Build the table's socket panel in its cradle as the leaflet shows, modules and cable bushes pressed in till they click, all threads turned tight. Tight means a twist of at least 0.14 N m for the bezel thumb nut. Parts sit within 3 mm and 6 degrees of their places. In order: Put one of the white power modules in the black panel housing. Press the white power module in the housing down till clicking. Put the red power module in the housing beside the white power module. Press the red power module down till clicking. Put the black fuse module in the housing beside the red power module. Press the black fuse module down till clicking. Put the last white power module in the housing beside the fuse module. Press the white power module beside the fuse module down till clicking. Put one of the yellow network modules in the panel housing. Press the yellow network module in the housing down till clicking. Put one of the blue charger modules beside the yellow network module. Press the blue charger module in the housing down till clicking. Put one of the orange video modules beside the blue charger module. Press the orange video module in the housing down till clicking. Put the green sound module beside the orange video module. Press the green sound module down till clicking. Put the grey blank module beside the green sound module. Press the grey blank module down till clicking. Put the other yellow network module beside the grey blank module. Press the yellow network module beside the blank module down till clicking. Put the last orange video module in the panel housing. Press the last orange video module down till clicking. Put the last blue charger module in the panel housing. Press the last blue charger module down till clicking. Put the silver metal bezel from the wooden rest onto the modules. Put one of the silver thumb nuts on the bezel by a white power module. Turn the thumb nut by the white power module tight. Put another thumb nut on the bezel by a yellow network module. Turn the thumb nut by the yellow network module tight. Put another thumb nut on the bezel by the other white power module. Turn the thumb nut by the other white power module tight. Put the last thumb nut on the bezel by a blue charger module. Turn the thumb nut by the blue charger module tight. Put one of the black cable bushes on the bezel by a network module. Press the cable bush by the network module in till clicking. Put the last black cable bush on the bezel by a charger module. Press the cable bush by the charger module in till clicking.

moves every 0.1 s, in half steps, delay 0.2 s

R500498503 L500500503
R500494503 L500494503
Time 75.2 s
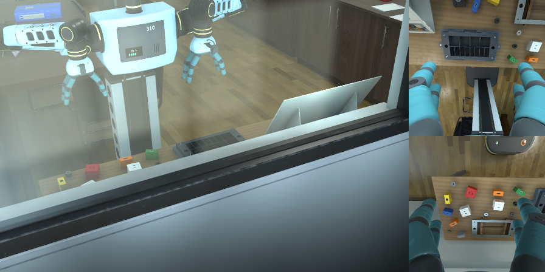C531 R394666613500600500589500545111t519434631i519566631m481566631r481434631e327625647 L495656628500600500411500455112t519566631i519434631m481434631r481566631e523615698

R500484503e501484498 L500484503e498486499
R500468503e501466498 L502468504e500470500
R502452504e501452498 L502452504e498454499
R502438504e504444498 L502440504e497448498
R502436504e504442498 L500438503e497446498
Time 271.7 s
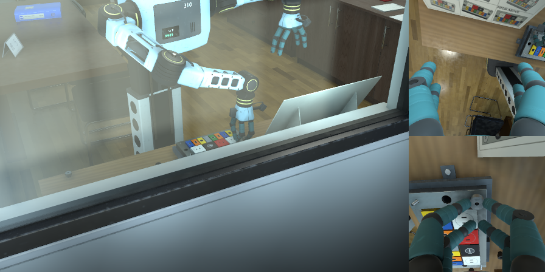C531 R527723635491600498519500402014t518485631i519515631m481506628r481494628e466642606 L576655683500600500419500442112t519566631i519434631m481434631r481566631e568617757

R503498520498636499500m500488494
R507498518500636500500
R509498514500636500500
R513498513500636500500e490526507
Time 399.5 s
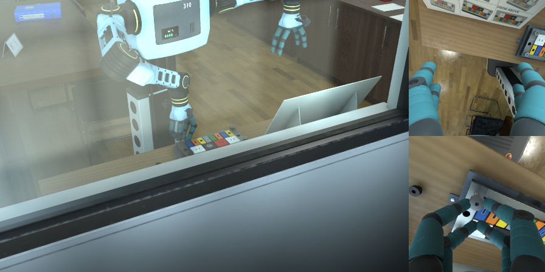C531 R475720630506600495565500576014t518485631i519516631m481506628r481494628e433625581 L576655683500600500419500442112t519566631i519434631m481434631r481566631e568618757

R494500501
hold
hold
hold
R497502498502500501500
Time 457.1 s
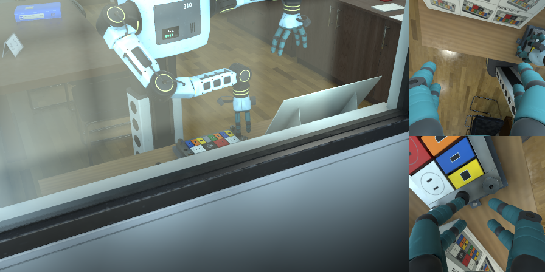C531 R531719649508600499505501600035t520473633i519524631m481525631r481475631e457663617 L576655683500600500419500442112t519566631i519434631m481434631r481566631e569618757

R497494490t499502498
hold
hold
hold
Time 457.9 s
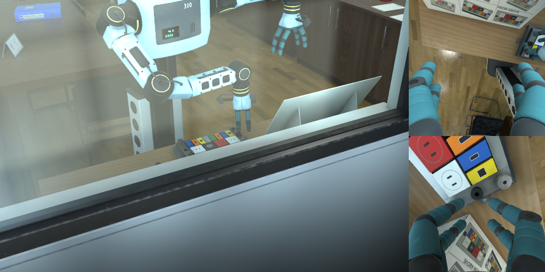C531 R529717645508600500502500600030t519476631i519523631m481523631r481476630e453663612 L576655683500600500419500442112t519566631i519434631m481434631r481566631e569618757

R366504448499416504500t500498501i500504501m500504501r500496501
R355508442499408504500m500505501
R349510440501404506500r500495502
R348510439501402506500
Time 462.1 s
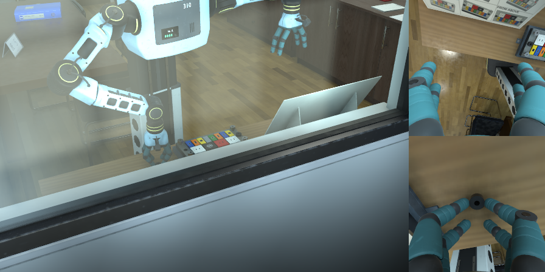C531 R451733614498600509402500482020t519482631i519519631m481516631r481485631e387641591 L575655683500600500419500442112t519566631i519434631m481434631r481566631e568618757

Rt500507499i500492498m500494498r500507497
Rt500504500i500497500m500498500r500501500
Rt500499500i500499500m500499500r500501500
Rt500503498i500493498m500495498r500505498
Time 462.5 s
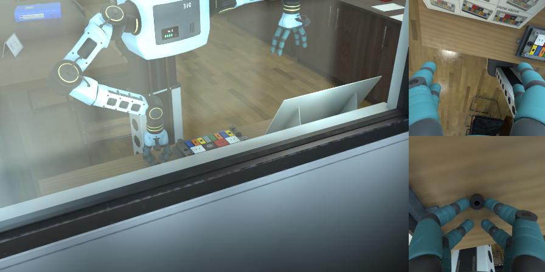C531 R451733614498600509402500482017t519484631i519517630m481512630r481490630e387641591 L575655683500600500419500442112t519566631i519434631m481434631r481566631e568618757

Rt500507497i500487495m500489495r500512495
R502492501500496497500t500509496i500485494m500487494r500513494
R506478502500488497500t500510497m500490496r500510496
R514468505498466496500e511486489
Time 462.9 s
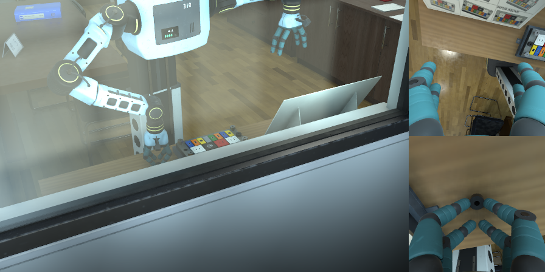C531 R451733614498600509402500482016t519484630i519516630m481507628r481494628e387641591 L575655683500600500419500442112t519566631i519434631m481434631r481566631e568618757

R520468507497436498500t500509497
R527472508495410496500i500486495
R531476509495396496500
R533480510497392498500
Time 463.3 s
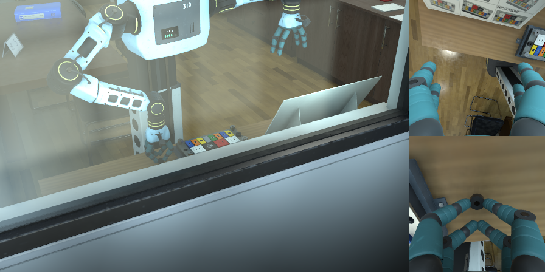C531 R453728614498600507409501458015t519485630i519516630m481507628r481495628e390639589 L575655683500600500419500442112t519566631i519434631m481434631r481566631e568618757

R533482510497392498500
R533484510497394500500
R533484510497394500500e555490481
R533484510497392500500e559486482
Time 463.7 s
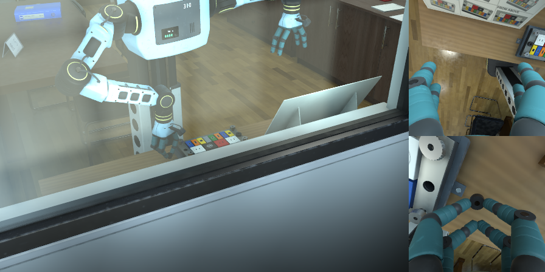C531 R460724616496600502462501408015t519485630i519516630m481507629r481495628e398639586 L575655683500600500419500442112t519566631i519434631m481434631r481566631e568618757

R534484508499392502500
R534486508498392503500
R536488510498394506500
R533492510498404506500
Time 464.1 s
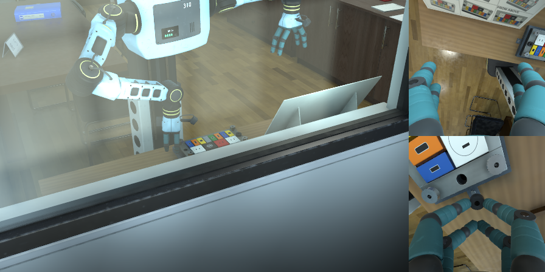C531 R466722617495600498519499402015t519485630i519516630m481507629r481495628e409637583 L576655683500600500419500442112t519566631i519434631m481434631r481566631e568617757

R530498510499424504500
R522502507500448503500
hold
hold
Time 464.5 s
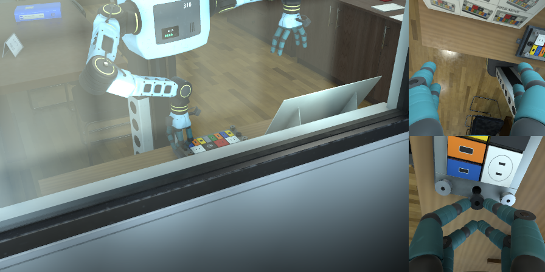C531 R472721619494600494570500429015t519485630i519516630m481507629r481495628e418635582 L576655683500600500419500442112t519566631i519434631m481434631r481566631e568617757

hold
R497500500500500500500
hold
R498500503492500507500
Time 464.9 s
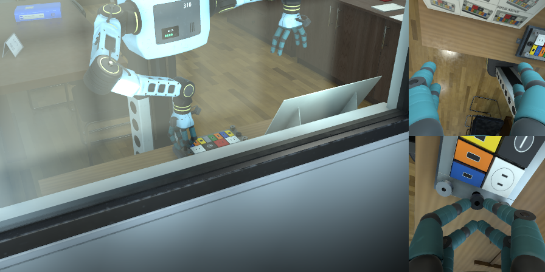C531 R473721619494600494573500432015t519485630i519516630m481507629r481495628e419635581 L576655683500600500419500442112t519566631i519434631m481434631r481566631e568617757

R500500507478500519500
R503502510467500527500
R507504510464500530500
R506506509471500525500
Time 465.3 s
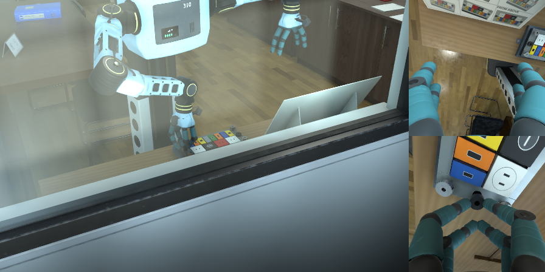C531 R473722619485598484573500432015t519485630i519516630m481507629r481495628e428637583 L575655683500600500419500442112t519566631i519434631m481434631r481566631e568617757

R502506507
R499504504
R498502503497500500500
R500502503501500498500
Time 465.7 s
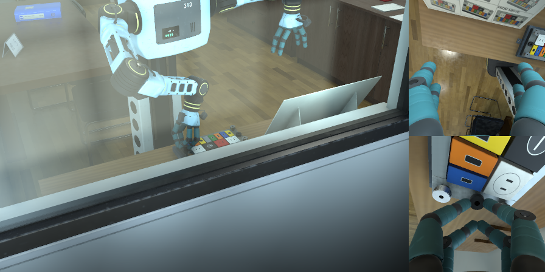C531 R474723620474592471573499432015t519485630i519516630m481507629r481495628e438640587 L576655683500600500419500442112t519566631i519434631m481434631r481566631e568617757

R500502503505500494500
R497502500511500489500
R494504495519500482500
R488504493519506472500
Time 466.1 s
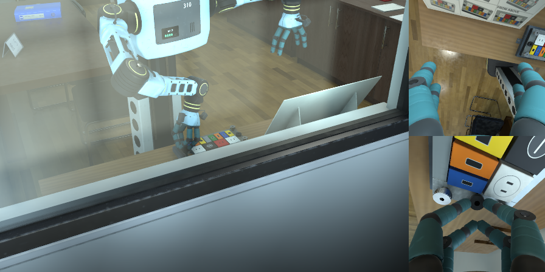C531 R474723621477594474573499432015t519485630i519516630m481507629r481495628e437640586 L576655683500600500419500442112t519566631i519434631m481434631r481566631e568617757

R484506495513520457500
R483504499506526459500
R488502503503518472500
R493502502501508488500
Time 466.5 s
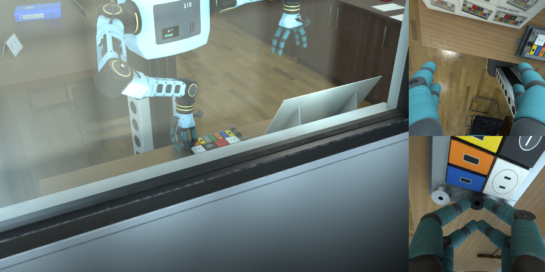C531 R472724620496598483566490425015t519485630i519516630m481507629r481495628e423638583 L575655683500600500419500442112t519566631i519434631m481434631r481566631e568617757

hold
hold
hold
hold
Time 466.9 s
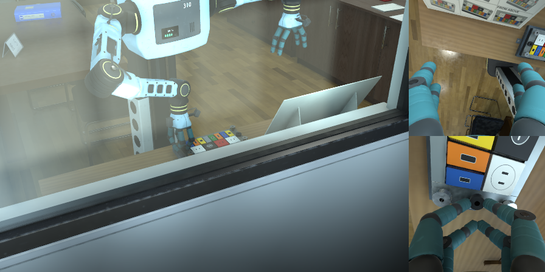C531 R472724620500599484563487423015t519485630i519516630m481507629r481495628e420639583 L576655683500600500419500442112t519566631i519434631m481434631r481566631e568617757

hold
R497500498
hold
R496502499
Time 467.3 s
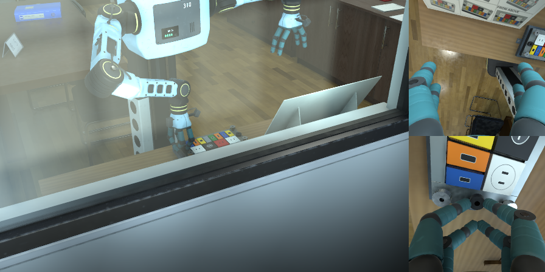C531 R472724620500599484563487423015t519485630i519516630m481507629r481495628e420639583 L576655683500600500419500442112t519566631i519434631m481434631r481566631e568617757

hold
R497500500
Rt500508498i500485494
R497500500500504500500
